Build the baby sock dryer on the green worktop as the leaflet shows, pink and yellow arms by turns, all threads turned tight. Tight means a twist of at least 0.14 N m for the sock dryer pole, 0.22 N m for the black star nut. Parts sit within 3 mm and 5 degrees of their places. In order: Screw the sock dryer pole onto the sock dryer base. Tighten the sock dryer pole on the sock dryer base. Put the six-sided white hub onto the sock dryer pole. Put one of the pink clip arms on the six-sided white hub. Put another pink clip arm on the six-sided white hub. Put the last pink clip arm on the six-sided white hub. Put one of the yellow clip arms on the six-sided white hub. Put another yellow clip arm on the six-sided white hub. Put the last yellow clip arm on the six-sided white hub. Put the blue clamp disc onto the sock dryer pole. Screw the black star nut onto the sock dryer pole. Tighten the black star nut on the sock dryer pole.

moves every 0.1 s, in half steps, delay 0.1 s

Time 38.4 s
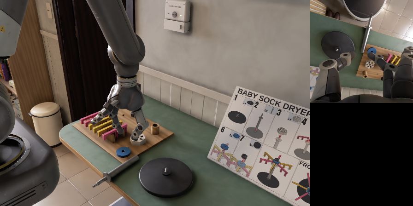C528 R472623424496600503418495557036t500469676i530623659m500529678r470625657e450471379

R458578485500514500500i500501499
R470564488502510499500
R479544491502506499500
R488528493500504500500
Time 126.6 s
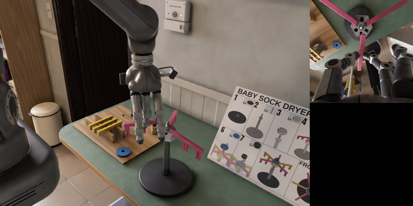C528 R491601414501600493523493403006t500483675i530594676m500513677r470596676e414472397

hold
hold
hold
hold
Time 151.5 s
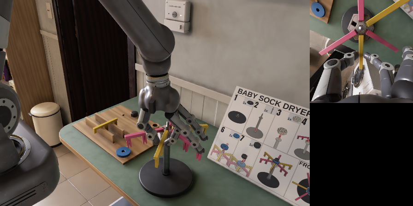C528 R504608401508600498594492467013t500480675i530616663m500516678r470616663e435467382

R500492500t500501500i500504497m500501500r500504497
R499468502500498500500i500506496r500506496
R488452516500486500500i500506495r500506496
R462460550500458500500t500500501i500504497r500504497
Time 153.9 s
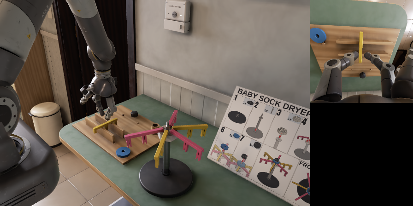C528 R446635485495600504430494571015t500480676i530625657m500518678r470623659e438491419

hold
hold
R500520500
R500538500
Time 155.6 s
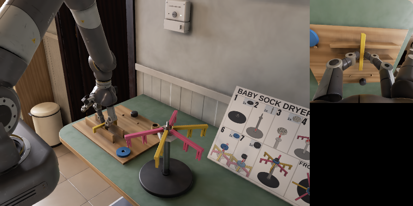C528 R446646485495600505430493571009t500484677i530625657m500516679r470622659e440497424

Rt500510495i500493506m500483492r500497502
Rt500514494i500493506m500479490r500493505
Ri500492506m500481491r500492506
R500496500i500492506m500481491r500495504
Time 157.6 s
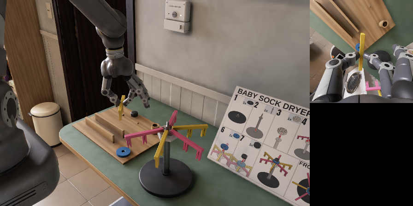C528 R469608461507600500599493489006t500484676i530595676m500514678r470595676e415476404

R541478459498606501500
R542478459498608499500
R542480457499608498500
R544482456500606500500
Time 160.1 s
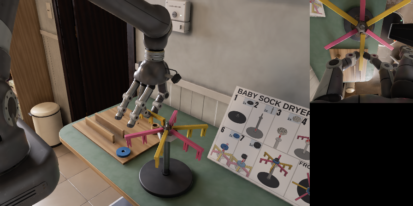C528 R496602433495600495428493431006t500484676i530612667m500514678r470612667e412489420

hold
R501506502499498502500
R501512502
hold
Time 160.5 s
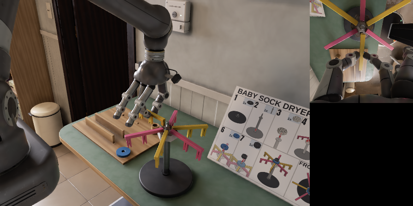C528 R496603433495600495428493431006t500484676i530618662m500514678r470617663e413490421

hold
hold
R502500499
hold
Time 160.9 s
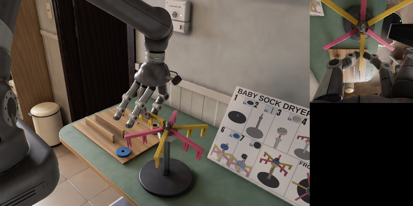C528 R496604433494600495428492431006t500484676i530618662m500514678r470617663e414490421

R500502500
R500504500500498500500
R500508500
R500510500
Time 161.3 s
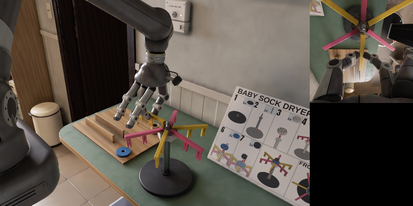C528 R497604433494600495429492430006t500484676i530618662m500514678r470617663e414491422

R500512500
R500512500
R500510500
R500510500
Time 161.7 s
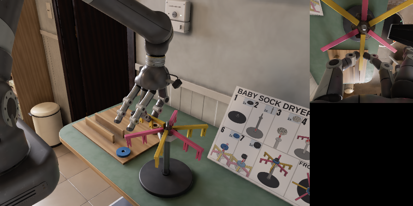C528 R497607433494600495429492430006t500484676i530618662m500514678r470617663e415492423

hold
R500504500
hold
hold
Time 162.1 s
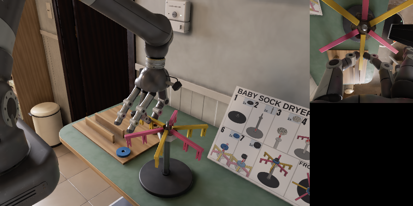C528 R497608433494600494429492430006t500484676i530618662m500514678r470617663e415492423

hold
Rt500507497i500503498m500490496r500503498
R500500500501502502500t500499500i500499500m500499500r500499500
Rt500498500i500499500m500501500r500499500
R500500500500500500500t500497500m500502500
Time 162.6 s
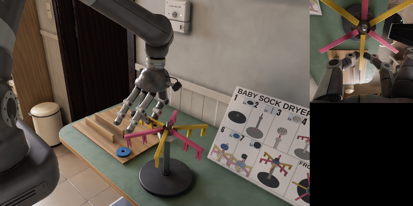C528 R497608433494600495428492431009t500483676i530618662m500515678r470618662e415492423

Rt500497500m500504500
Rt500497500
Rt500497500i500501500r500501500
R502496499t500496500i500503498m500503500r500503498
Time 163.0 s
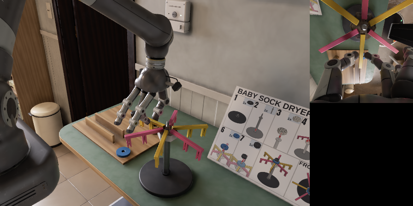C528 R497608433494600495429492431016t500480676i530618662m500519678r470617662e415493423

R502472499500498500500t500488500i500504498m500511500r500504498
R503442503500492500500t500481500i500505496m500519500r500505496
R508412512500472500500t500478500i500504497m500521500r500504497
R515390525500448500500
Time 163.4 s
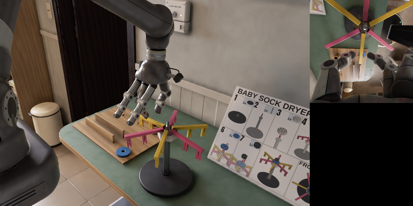C528 R497597434495600494436492424047t500464676i530622660m500535678r470622659e414487418

R521378531500436500500i500504496m500508500r500502498
R519378536502430499500i500503497
R515382546502426499500i500503497
R507394556500422500500m500501500
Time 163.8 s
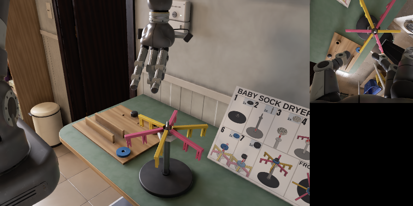C528 R501573441498600494476494403064t500455676i530622659m500542678r470624657e415478407

R488450568500420500500i500504496
R466516572502418501500
R453570555502416501500
R450604531502416501500i500503497
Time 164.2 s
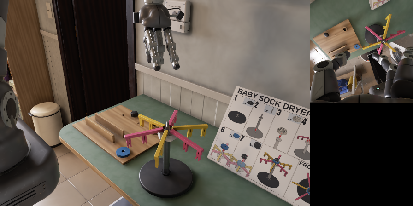C528 R496570456502600495545494411065t500455676i530622659m500543678r470624657e418475403

R452618514502418501500
R455622504502418501500i500503497
R456622498504418501500e507508510
R454622492504420501500
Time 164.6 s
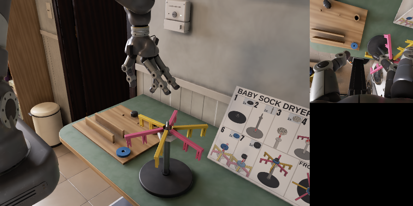C528 R487593458503600497586496448065t500455676i530621660m500543678r470624657e419476404

R454620486502422501500i500503497
R457620481501424502500
R459616478502430501500
R459610474502436501500i500503497
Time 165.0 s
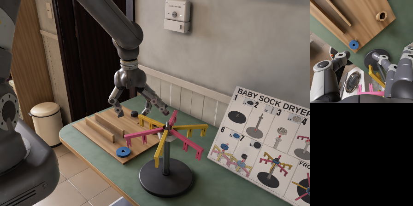C528 R477620455502600499600498506065t500455676i530620661m500543678r470624657e423479409

R463594473501448502500
R471574477501460502500
R481552483502474501500i500503497
R488532487502484499500
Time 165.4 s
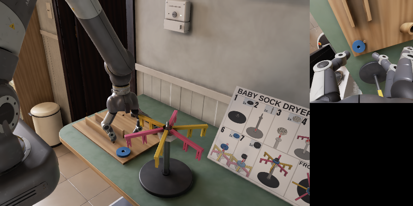C528 R470639451501600500591499541065t500455676i530619662m500543678r470624657e431485414

R493514491i500503497
Ri500503497
R500500500501500502500
hold
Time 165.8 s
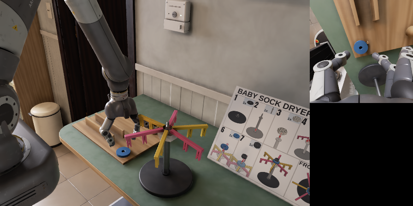C528 R469642449501600501589499546065t500455676i530616664m500543678r470624657e434486415

hold
Ri500506495
hold
hold
R500520500i500505496
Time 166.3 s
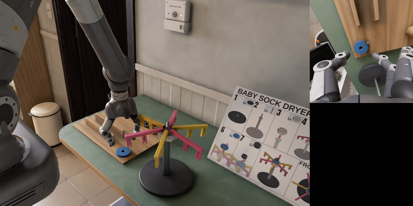C528 R469642449501600501589499546065t500455676i530617664m500543678r470624657e434486415

R499540502i500505496
R501550502i500505496
R500548500i500504496
R499536498i500503497
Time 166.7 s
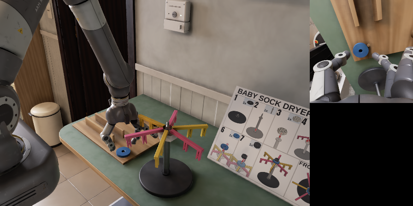C528 R469649450501600500589499546065t500455676i530622660m500543678r470624657e437491419

R500524500
R500512500
hold
hold
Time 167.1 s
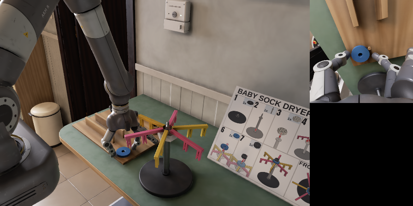C528 R469655450501600501589498546065t500455676i530624657m500543678r470624657e439495422

hold
Rt500505500m500495500
hold
Rt500505500
Rt500505500
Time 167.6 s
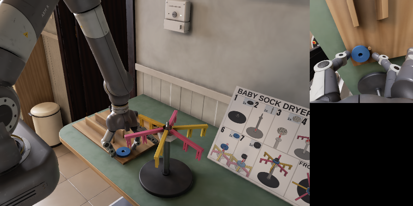C528 R469655450502600501589498546061t500458676i530624657m500542678r470624657e439495421

Rt500505500
Rt500501500m500499500
Rt500503499i500498501m500495499r500498502
Rt500506499i500493506m500490499r500494505
Ri500493506r500493506
Ri500492506r500492506
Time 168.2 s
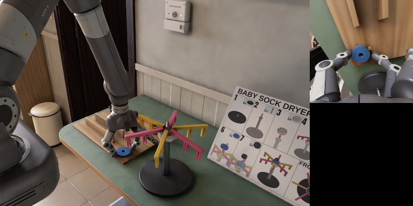C528 R469655449501600501589498546057t500460676i530622659m500540677r470623658e440495421

Rt500505499i500492506r500492506
Ri500492506r500492506
Ri500492505r500492505
Ri500492505r500492505
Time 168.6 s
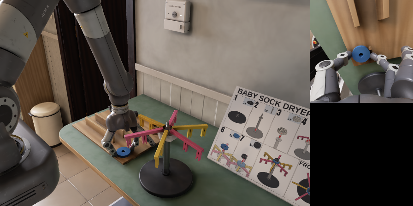C528 R469655449501600501589499546053t500461676i530612667m500536677r470612667e440495421

Ri500492505r500492505
Ri500492505r500492505
Ri500492504r500492505
Ri500493503r500492504
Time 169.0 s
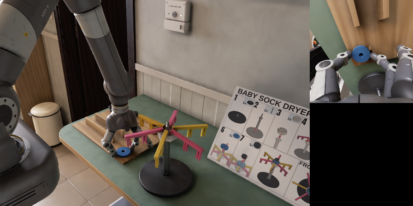C528 R469655449501600501589499546053t500461676i530602673m500536677r470603672e440495421

hold
Ri500496502r500496502
hold
R502496501
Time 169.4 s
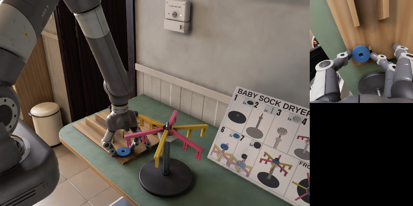C528 R469655449501600501589499546053t500461676i530596676m500536677r470596676e440495421

R505474503
R508442506t500509498m500494499r500499500
R515408510500498500500t500508499m500494499
R523384516500496500500t500507499m500494499
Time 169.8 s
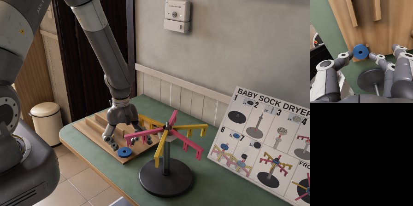C528 R471643451501600501589498546040t500467675i530594677m500531676r470594676e435488416

R525378516498494501500t500500501i500530480m500500501r500530480
R517424508t500502501m500499502
R507476502t500502502m500499502
Rt500503501m500497501
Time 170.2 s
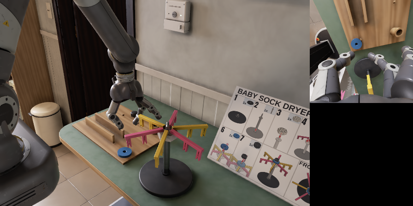C528 R475626453501600501587499549036t500470675i530621659m500529678r470621659e431480407

Rt500504500m500495500
Rt500505500m500495500
Rt500505500i500501500m500495500r500501500
Rt500505500m500495500
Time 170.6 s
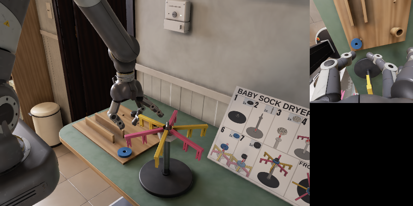C528 R475626453501600500587499549028t500474676i530624657m500524678r470624657e431480408

Rt500505500m500495500
Rt500505500m500495500
Rt500505500m500495500
Rt500505500m500495500
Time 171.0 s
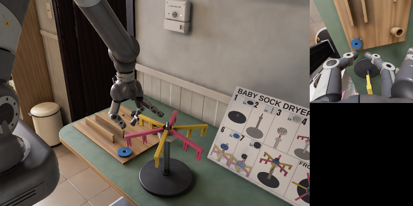C528 R475626453501600500587499549017t500479676i530625657m500519678r470625657e431480408

Rt500505500m500495500
Rt500505500m500495500
Rt500505500m500495500
Rt500505500m500495500
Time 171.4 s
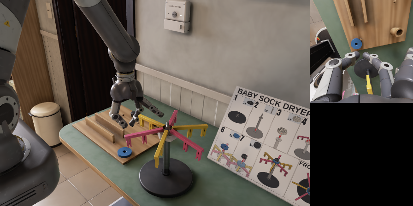C528 R475626453501600500587499549006t500484676i530625657m500513678r470625657e431480408

Rt500495500m500506500
Rt500485500m500516500
Rt500476500m500524500
Rt500472500m500527500
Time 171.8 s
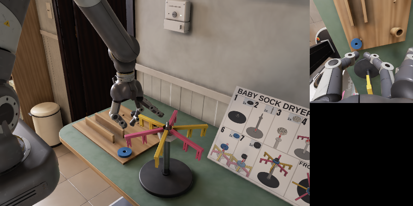C528 R475626453501600500587499549025t500476676i530625657m500524678r470625657e431480408

hold
hold
hold
hold
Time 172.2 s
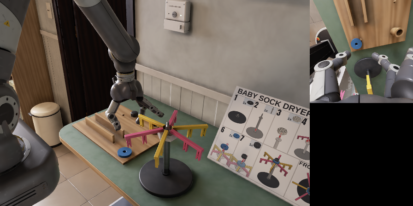C528 R475626453501600500587499549064t500455676i530625657m500543678r470625657e431480408

R499504498
R494524493
R489546489500502500500
R484564486500504500500
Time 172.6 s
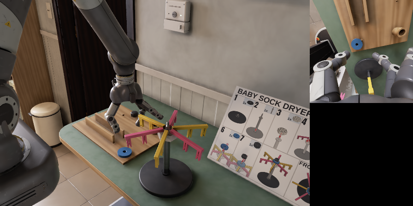C528 R474630452501600500587499549065t500455676i530625657m500543678r470625657e431481409

R483574484
R488576487
R493572491502502499500
R497554497
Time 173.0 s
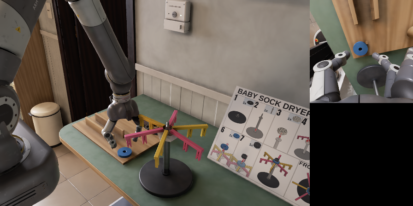C528 R471646449501600500588499547065t500455676i530625657m500543678r470625657e436488416

R498536501
R500522500
R500516500
hold
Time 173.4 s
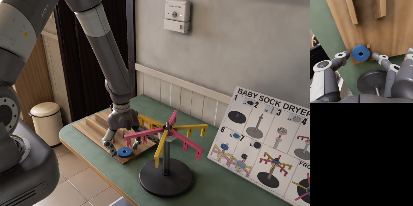C528 R470654449501600500589499547065t500455676i530625657m500543678r470625657e440495421

hold
hold
hold
R501500498499500502500t500505500m500495500
R501502498
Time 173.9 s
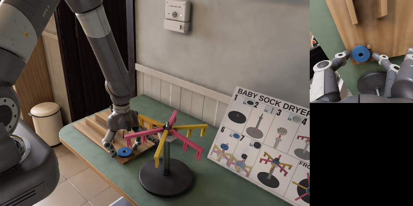C528 R470654449501600501589499546065t500455676i530625657m500543678r470625657e440495421

Rt500505500m500495500
Rt500505500m500495500
Rt500505500m500495500
Rt500501500m500495500
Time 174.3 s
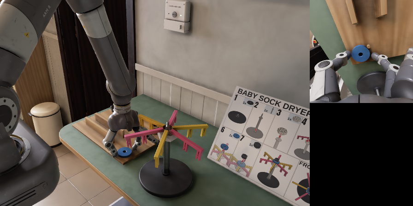C528 R470654449500600500589500546058t500458676i530625657m500540678r470625657e441495421

Rm500495500
Rm500495500
Rm500495500
Rm500495500
Rm500495500
Rm500494500
hold
Rm500494500
Rm500494500
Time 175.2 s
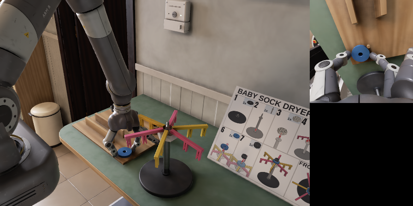C528 R471654449501600500589499546054t500458676i530625657m500534679r470625657e441495421

Rm500494500
R498502499m500493499
hold
Rt500502500m500496499
Rt500506499i500498502m500493498r500498502
Rt500509498i500493506m500489497r500493506
